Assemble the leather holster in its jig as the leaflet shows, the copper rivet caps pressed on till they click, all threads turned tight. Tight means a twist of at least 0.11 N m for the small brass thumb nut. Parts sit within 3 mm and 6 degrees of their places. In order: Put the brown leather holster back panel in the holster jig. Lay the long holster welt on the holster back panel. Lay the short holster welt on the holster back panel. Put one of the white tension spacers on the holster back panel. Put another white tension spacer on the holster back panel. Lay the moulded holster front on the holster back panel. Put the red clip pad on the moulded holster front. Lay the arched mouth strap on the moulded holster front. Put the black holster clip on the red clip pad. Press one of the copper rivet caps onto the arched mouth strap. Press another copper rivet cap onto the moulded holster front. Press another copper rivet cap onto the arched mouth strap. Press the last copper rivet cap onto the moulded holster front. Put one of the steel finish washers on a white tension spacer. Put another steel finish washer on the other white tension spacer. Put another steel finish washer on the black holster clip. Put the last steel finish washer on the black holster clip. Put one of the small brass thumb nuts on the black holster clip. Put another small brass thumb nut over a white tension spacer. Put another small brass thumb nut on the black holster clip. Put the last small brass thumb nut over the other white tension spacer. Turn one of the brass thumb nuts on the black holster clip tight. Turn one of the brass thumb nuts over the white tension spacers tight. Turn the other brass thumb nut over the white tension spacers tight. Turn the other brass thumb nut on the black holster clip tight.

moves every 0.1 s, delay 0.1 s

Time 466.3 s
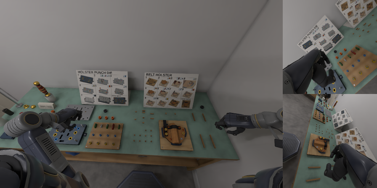C548 R606639309500600500412500548011t518529606i518565608m507544574r490540566l478539560e611609230 L410639319500600500477500403011t518472606i518435608m506457574r490460566l478461560e435639250 E503548

B500513500
B500521500
L495501499 B500528500
B500534500
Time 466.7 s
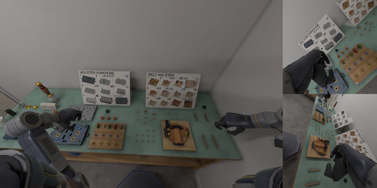C548 R605640309500600500412500548011t518529606i518565608m507544574r490540566l478539560e611609230 L410639319500600500477500403011t518472606i518435608m506457574r490460566l478461560e435639250 E503548

B500539500
B500545500
B500550500
B500554500
